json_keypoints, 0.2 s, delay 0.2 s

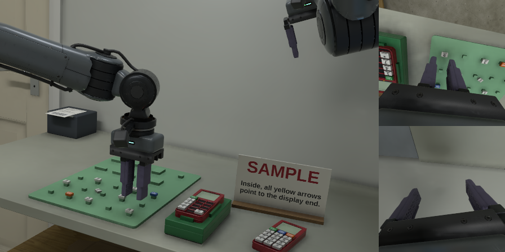R 595 -187 364, 30 -30 -91, -11 93 -34, 94. L 227 77 58, 0 0 -100, 0 100 0, 24. Base. Camera -502 -337 406, 90 38 -24, 40 -91 8
{"right": {"points": [559.0, -151.2, 472.6, 600.8, -240.1, 383.1, 588.7, -133.5, 344.3]}, "left": {"points": [226.7, 77.3, 178.1, 227.1, 99.2, 58.1, 227.0, 55.2, 58.2]}, "base": [0.0, 0.0, 0.000]}

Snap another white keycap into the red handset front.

{"right": {"points": [559.0, -151.3, 472.6, 600.8, -240.3, 383.2, 588.7, -133.8, 344.3]}, "left": {"points": [226.0, 81.7, 166.0, 226.4, 103.9, 46.0, 226.3, 59.9, 46.0]}, "base": [0.1, -0.1, 0.000]}
